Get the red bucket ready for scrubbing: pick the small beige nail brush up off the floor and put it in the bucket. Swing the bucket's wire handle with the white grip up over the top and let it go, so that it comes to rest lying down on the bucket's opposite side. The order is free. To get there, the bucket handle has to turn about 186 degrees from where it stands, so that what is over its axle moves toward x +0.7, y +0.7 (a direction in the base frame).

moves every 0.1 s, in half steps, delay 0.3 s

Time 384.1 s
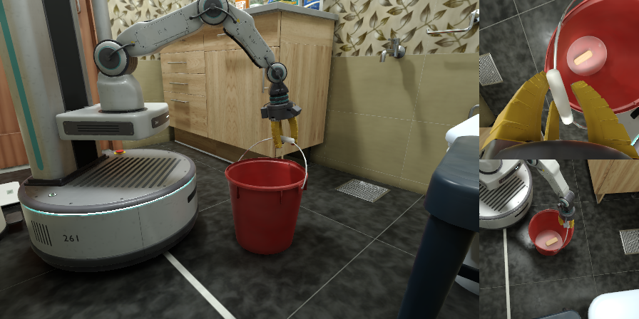C519 R541565485517599500428513431041e482459483

R494446503500498492500
R489440503500500486500
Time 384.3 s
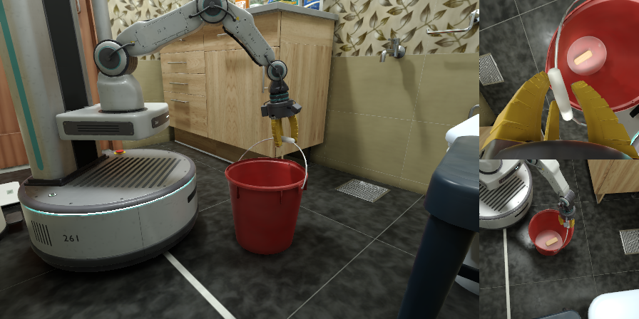C519 R541562485517599500428513431041e481457483

R484444502501500479500
R483452500501500476500
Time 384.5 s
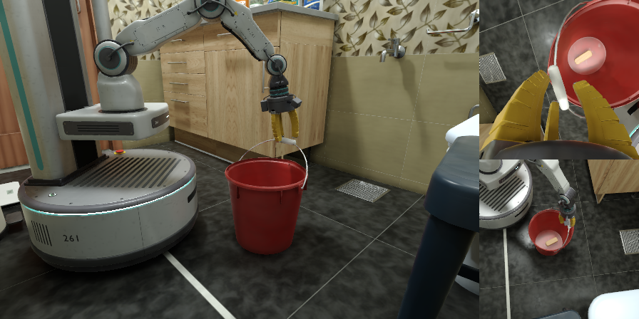C519 R541557486518598501429513431052e480454484

R482460499501500476500
R482466499501500476500
